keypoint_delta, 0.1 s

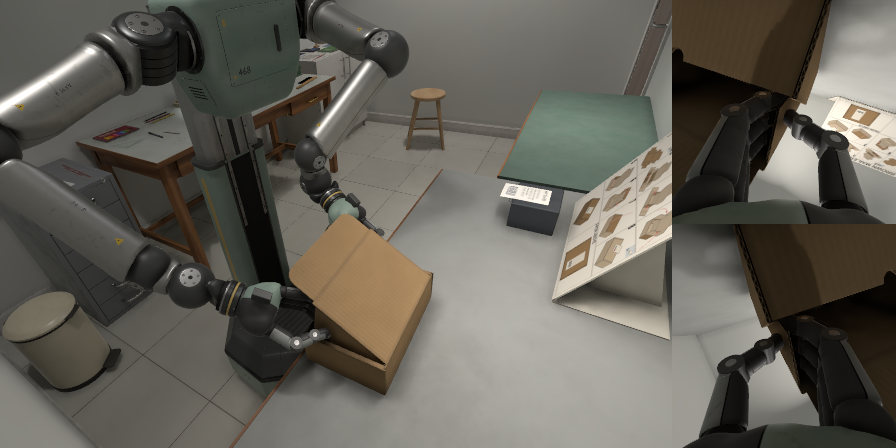R -66 507 408, 91 39 -13, 24 -25 94, 0, tips 0 -8 143, 23 5 146, 0 6 146, -23 8 146. L 46 508 602, 56 40 -73, 70 25 67, 0, tips 0 7 143, 23 -6 147, 0 -7 146, -23 -9 146. Base. Camera 1388, -5 58 81, 100 9 0

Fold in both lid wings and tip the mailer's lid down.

R495513498506489504505490504t500520489i500490495m500487494r500482491 L501514505498489493497490495t500479488i500513494m500514493r500518492 B500500500
